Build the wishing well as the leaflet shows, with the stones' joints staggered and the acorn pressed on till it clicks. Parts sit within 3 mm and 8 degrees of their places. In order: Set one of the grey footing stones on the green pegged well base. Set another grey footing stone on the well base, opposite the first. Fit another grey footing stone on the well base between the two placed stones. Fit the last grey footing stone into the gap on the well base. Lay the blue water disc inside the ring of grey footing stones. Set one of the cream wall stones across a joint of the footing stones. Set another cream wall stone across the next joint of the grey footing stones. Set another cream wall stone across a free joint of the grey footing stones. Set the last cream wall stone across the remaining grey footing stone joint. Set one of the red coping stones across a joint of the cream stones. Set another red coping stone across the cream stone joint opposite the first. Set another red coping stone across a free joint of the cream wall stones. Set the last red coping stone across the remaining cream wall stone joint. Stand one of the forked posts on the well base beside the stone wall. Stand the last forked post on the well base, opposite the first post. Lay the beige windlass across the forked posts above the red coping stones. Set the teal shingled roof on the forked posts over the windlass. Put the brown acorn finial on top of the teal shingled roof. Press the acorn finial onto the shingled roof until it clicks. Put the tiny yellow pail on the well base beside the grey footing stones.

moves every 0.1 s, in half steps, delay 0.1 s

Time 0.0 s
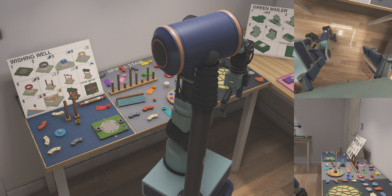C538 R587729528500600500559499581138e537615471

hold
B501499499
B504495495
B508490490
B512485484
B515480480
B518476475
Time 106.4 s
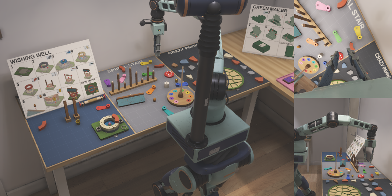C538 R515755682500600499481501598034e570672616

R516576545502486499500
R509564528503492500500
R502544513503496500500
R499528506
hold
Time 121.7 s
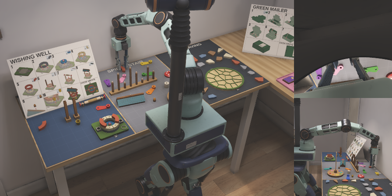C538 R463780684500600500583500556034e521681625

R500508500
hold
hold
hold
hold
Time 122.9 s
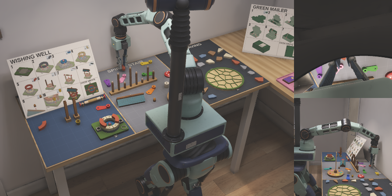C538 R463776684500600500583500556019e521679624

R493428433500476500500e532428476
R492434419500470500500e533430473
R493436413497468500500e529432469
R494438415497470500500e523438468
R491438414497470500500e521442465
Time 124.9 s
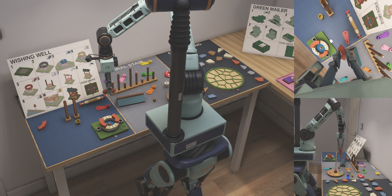C538 R454752587500600501476499597019e527637597

R491534410498468501500
R493540433498476501500
R496544458497484500500
R499536481
R501524494500498500500
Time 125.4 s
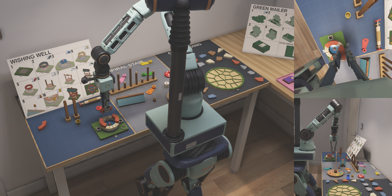C538 R452763567500600500452500588019e515641597

R502512499
hold
hold
hold
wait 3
R499506498
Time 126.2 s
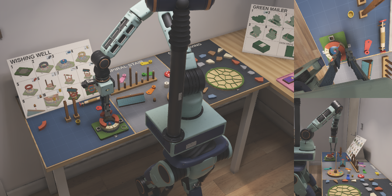C538 R452766566500600500451500587019e512642597

R499514498500502500500
R499518498
R500516500
R500512500
R500510500
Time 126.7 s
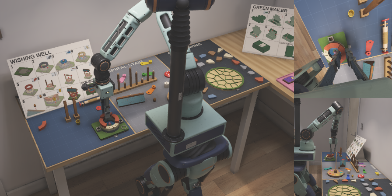C538 R451770566500600500452500588019e510643598

R500510500
R500508500
hold
hold
hold
R500500500500500500510
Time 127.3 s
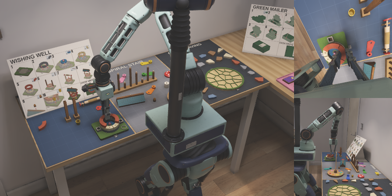C538 R451772566500600500452500588019e509644598

R500500500500500500506
hold
hold
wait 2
R500490500
R497476500
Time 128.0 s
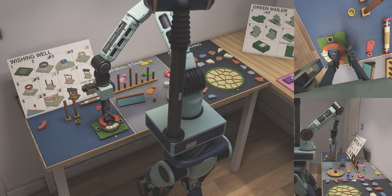C538 R451772566500600500452500588026e509644598

R489454498500496500500e519488499
R473440497500492500508e517492500
R442444496500484500500
R415454493500476500500
R403458490499474498500
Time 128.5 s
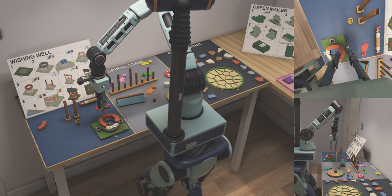C538 R445760565500600501446499584034e511643597

R403460490500474500500
R401462491500472500500e438538494
R401468491500470500500e434544491
R400480492500472503500e431548484
R396494490500472503500
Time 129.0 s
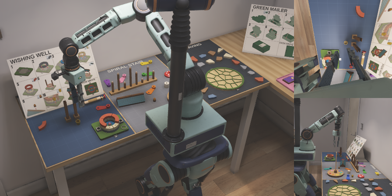C538 R418749563501600500426501567034e494653596

R398514490501472502500
R400530492501472502500
R407548492501474502500
R414562494501476502500
R421566494500478503500
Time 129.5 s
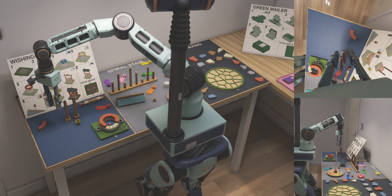C538 R391754561501600500411501546034e473670586

R426564495501480504500
R448560496501484504500
R469554498e477550479
R484540502502496503500
R493526500
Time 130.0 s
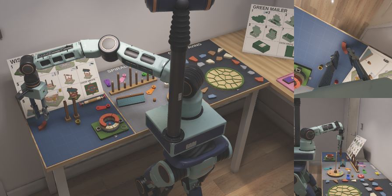C538 R375770560501600499405501531034e460689574

R497512500
hold
hold
hold
hold
hold
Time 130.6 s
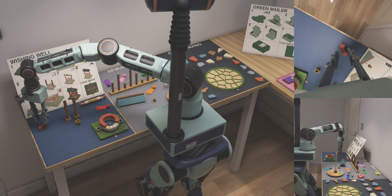C538 R374774560500600500405500530034e460691574

hold
R499508498500498500500
R499518498
R500528500500496500500
R500532500
R500526500
R500516500500500500467
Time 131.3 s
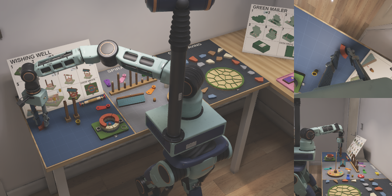C538 R374779560500600500404500528034e459694573

R500508500
R500504500
hold
hold
hold
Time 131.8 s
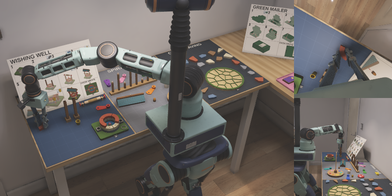C538 R374781560500600500404500528020e459695573

hold
hold
R500490500
R500476500
R509454498500502500500
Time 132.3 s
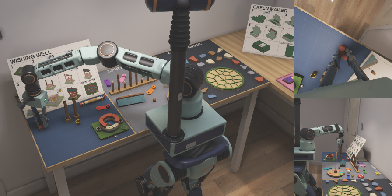C538 R374780560500600500404500528020e459694573

R523440498500506500500
R554446495498516501500e539438556
R584468493499524498500
R601482492499526498500
R606486489499528498500
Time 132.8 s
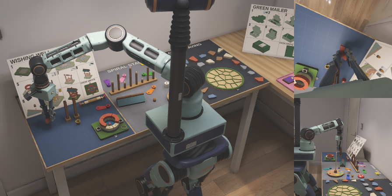C538 R388768558499600501409499541020e467680583

R609486489499528498500
R604486490498528497500e561442535
R604486490498528497500e560446528
R603486491500528497500e560442518
R604486490500528497500e562440509
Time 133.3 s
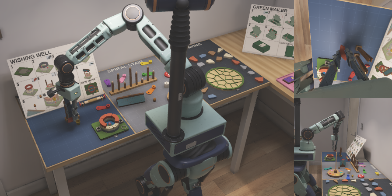C538 R417765555499600500422499563020e485661594

R603486488499528498500e564440503
R603486488499528498500e566442499
R603486488499528498500
R600486491499528498500
R593490491499526498500
